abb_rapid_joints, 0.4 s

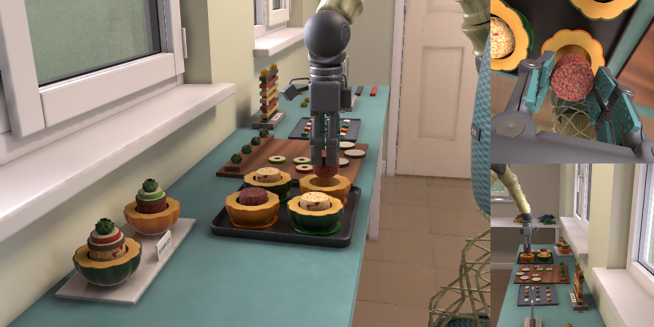R joints 152 -8 44 111 -19 -45 64, 540 177 115, 0 0 -100, -12 -99 0, 51. Torso joints 424. Camera 571 1182 431, 12 -94 -32, -99 -12 -4
MoveAbsJ [152.2,-8.4,44.0,110.7,-19.0,-45.4,63.9], vmax, fine, tool0;
g_MoveTo 50.9;
Set_torso [424.4];

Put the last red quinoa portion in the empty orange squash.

MoveAbsJ [152.1,-8.3,44.1,110.6,-18.9,-45.1,63.8], vmax, fine, tool0;
g_MoveTo 50.1;
